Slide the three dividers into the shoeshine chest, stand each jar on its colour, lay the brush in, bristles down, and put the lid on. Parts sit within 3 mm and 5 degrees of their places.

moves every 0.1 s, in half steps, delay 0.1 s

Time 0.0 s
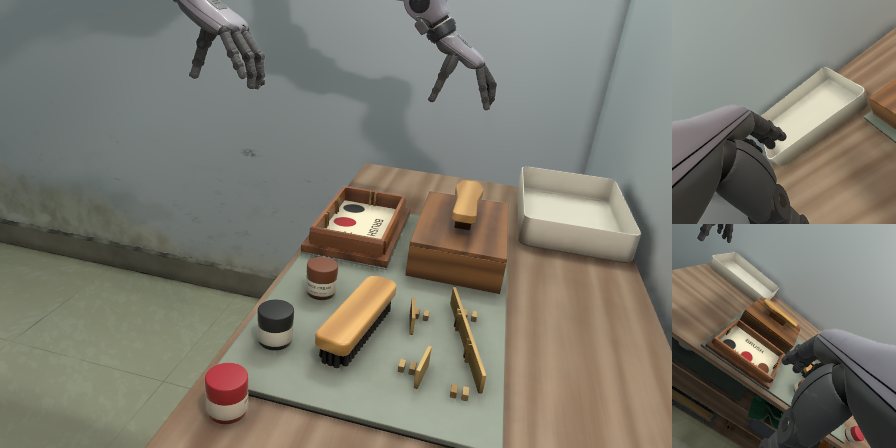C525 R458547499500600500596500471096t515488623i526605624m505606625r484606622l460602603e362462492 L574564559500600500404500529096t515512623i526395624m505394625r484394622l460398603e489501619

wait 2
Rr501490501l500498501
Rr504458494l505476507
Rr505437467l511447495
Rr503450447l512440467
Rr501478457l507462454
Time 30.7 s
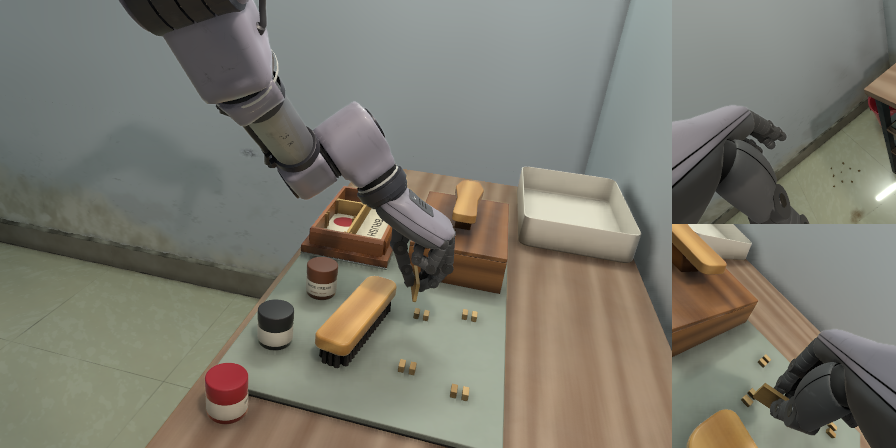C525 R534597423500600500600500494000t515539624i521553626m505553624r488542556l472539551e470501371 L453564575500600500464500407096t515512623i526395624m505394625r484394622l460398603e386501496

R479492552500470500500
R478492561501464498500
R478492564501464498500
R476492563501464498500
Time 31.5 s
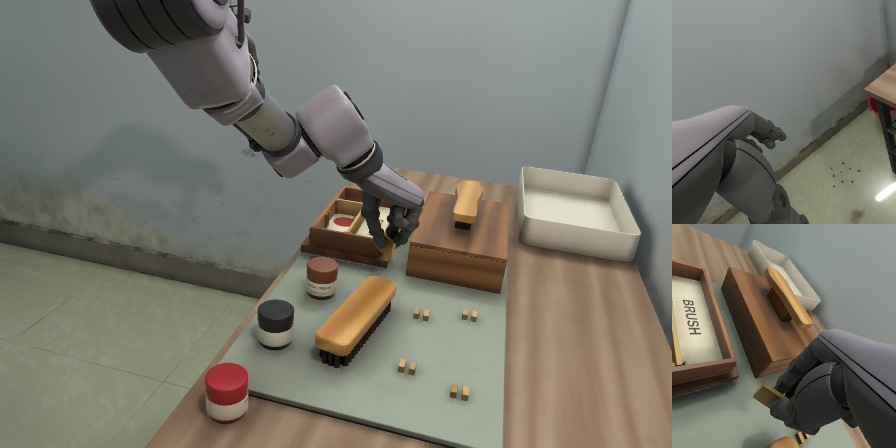C525 R525594447502600501591498541000t515539624i521553626m505553624r488542556l472539551e464505376 L453564576500600500464500407096t515512623i526395624m505394625r484394622l460398603e386501496

R477494566501462498500
R476496563501464498500
R476496563503464500500
R475498564503462500500
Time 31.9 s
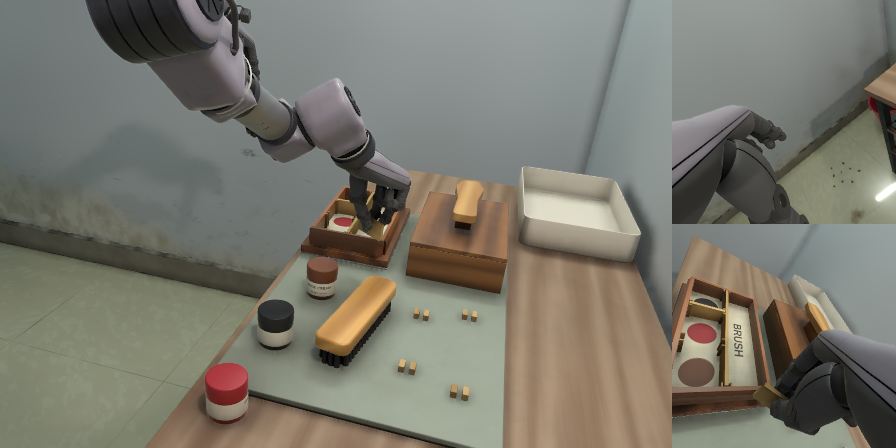C525 R520593461503600503577496564000t515539624i521553626m505553625r488543555l472540551e462509381 L453564575500600500464500407096t515512623i526395624m505394625r484394622l460398603e386501496

R476498563501462498500
R478500564501462498500
R478502561502464501500
R479504560502464501500
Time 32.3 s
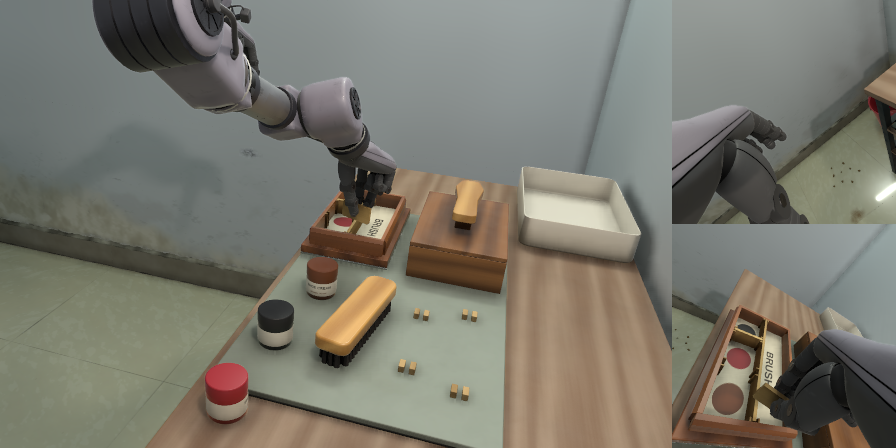C525 R515593474502600505557495582000t515539624i521553626m505553625r488543555l472540551e461512389 L453564575500600500464500407096t515512623i526395624m505394625r484394622l460398603e386501496

R480506558502464501500
R482510549501468498500
R486510540501474498500
R489512527502480501500
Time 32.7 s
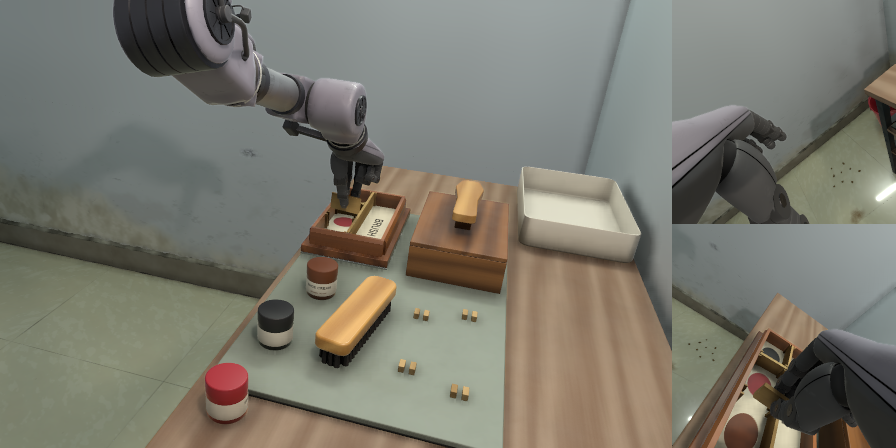C525 R511594486501600506536494593000t515539624i521553626m505553625r488543555l472540551e462515397 L453563576500600500464500407096t515512623i526395624m505394625r484394622l460398603e386501496

R494510518502486501500
hold
R499502502
hold
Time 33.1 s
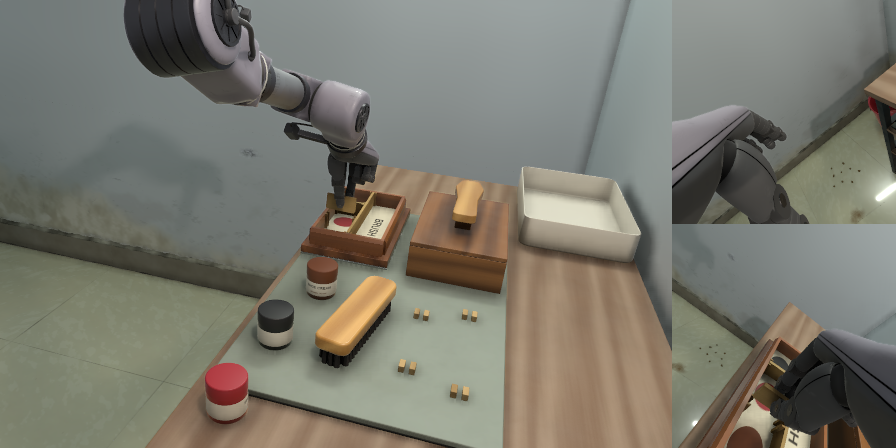C525 R510596489500600507528493596000t515539624i521553626m505553625r488543555l472540551e463516401 L453564575500600500464500407096t515512623i526395624m505394625r484394622l460398603e386501496

hold
R501504498500500497500
R501508498501498493500
R501512498
R500514500
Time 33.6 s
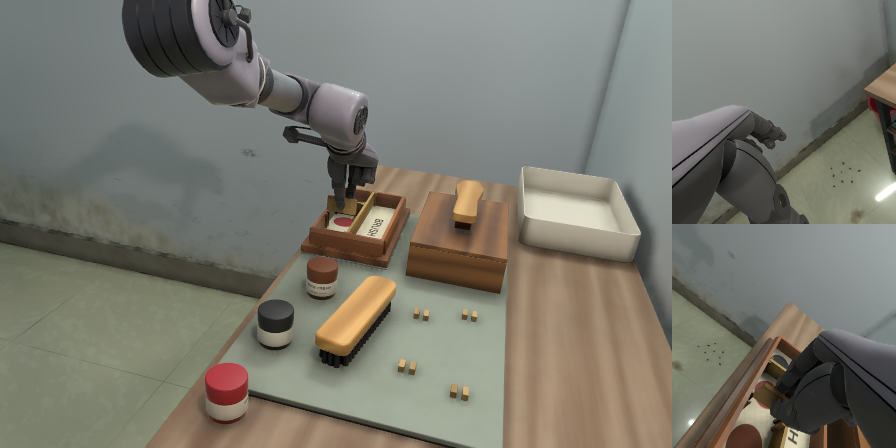C525 R510597489503600507527492596000t515539624i521553626m505553625r488543555l472540551e463516401 L453564575500600500464500407096t515512623i526395624m505394625r484394622l460398603e386501496

R500518500
R500522500
R500526500
R500528497
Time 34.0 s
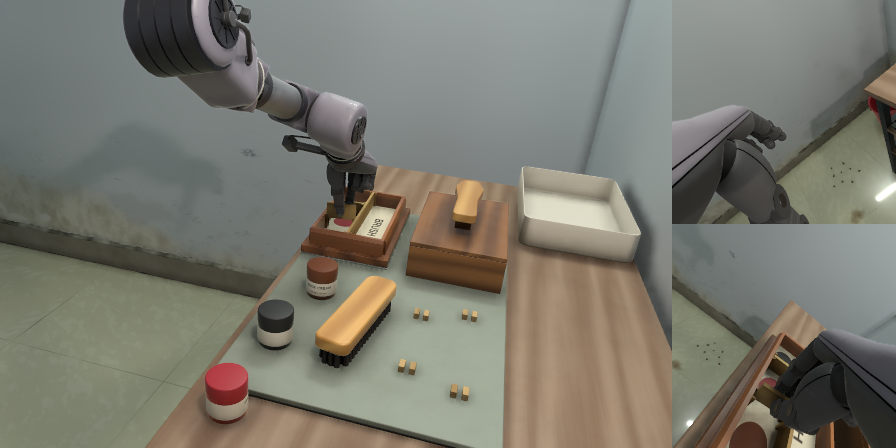C525 R510601489503600507527492596000t515539624i521553626m505553625r488543555l472540551e463516403 L453563576500600500464500407096t515512623i526395624m505394625r484394622l460398603e386501496

R500528497
R500526497
R501520498
hold
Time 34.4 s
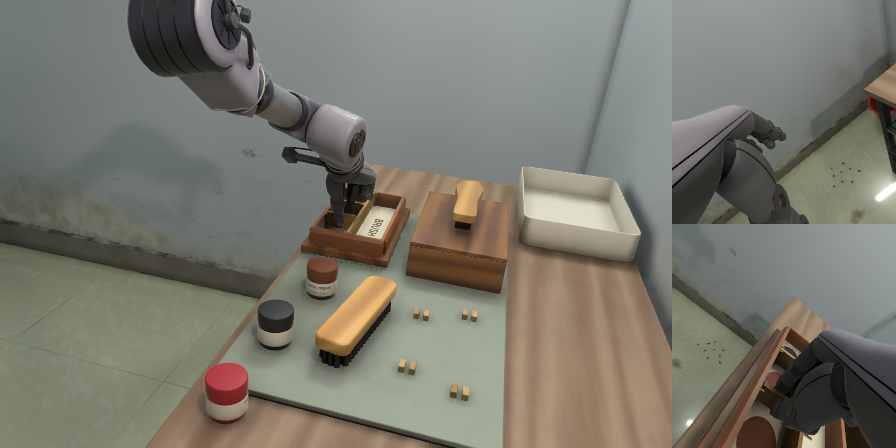C525 R510605489503600507527492596000t515539624i521553626m505553625r488543555l472540551e463517406 L453564576500600500464500407096t515512623i526395624m505394625r484394622l460398603e386501496

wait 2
R500502497t502510497i499493498m500496498
Rt501500500i500499500m500499500
Rt500499500i500501500m500501500
hold
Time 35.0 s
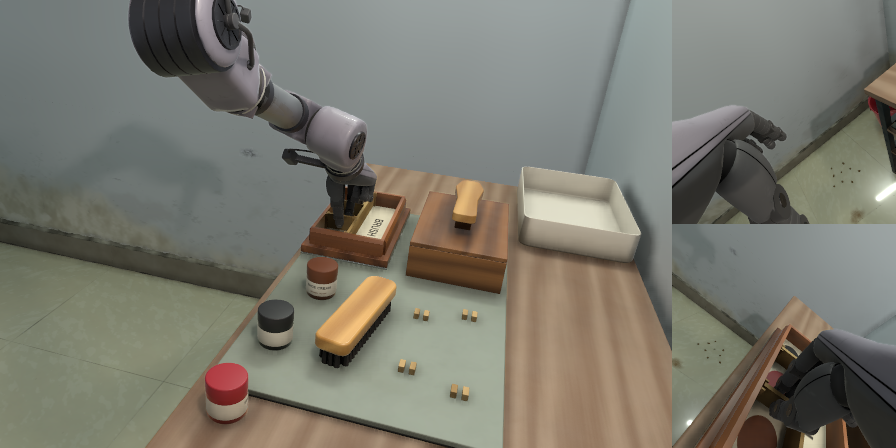C525 R511605489503600507527492596002t516537624i521554626m505554626r488543555l472540551e463517406 L453564576500600500464500407096t515512623i526395624m505394625r484394622l460398603e386501496

Rt500500499i500501499m500501499
Rt500499500m500501500
R500500500t500495500i500505500m500505500
Rt500495500i501508499m500507499r500498505l500499504
